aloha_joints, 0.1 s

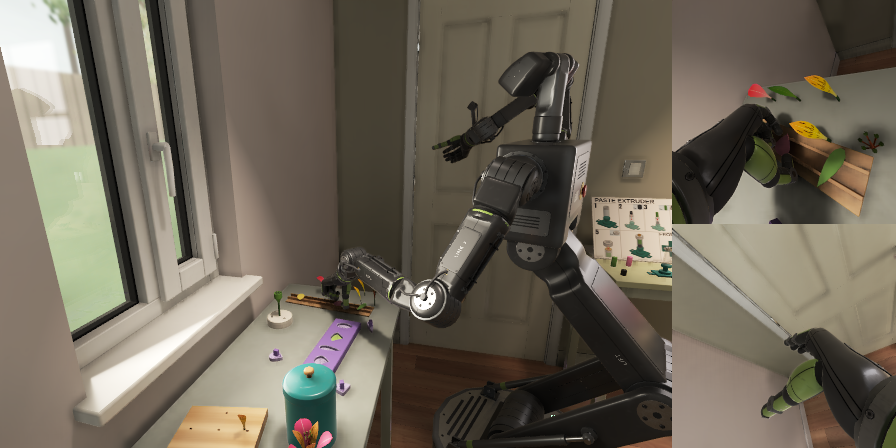R joints -8 139 27 144 -116 77 27, 434 -288 464, 93 14 -35, 5 -97 -25, 96, tips 15 -12 123, 21 106 124, 4 106 125, -13 107 122, -28 104 102. L joints 14 34 -19 94 36 -58 -5, 504 268 9, 4 4 -100, -93 38 -2, 20, tips 16 -23 106, 17 -71 107, 6 -43 74, -10 -40 66, -21 -39 59. Torso joints 359. Base. Camera -188 1086 577, 62 -73 -27, -77 -64 -2
[0.240, 0.589, -0.324, 1.639, 0.633, -1.007, -0.095, 0.20, 0.016, -0.023, 0.106, 0.017, -0.071, 0.107, 0.006, -0.043, 0.074, -0.010, -0.040, 0.066, -0.021, -0.039, 0.059, -0.138, 2.419, 0.466, 2.509, -2.024, 1.343, 0.463, 1.00, 0.015, -0.012, 0.123, 0.021, 0.106, 0.124, 0.004, 0.106, 0.125, -0.013, 0.107, 0.122, -0.028, 0.104, 0.102, 0.359, 0.000, 0.000, 0.000]

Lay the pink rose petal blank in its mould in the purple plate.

[0.247, 0.586, -0.329, 1.630, 0.634, -1.014, -0.096, 0.15, 0.017, -0.027, 0.107, 0.017, -0.067, 0.108, 0.006, -0.043, 0.074, -0.010, -0.040, 0.065, -0.021, -0.039, 0.059, -0.139, 2.419, 0.466, 2.508, -2.024, 1.343, 0.463, 1.00, 0.015, -0.012, 0.123, 0.021, 0.106, 0.124, 0.004, 0.106, 0.125, -0.013, 0.107, 0.122, -0.028, 0.104, 0.102, 0.359, 0.000, 0.000, 0.000]
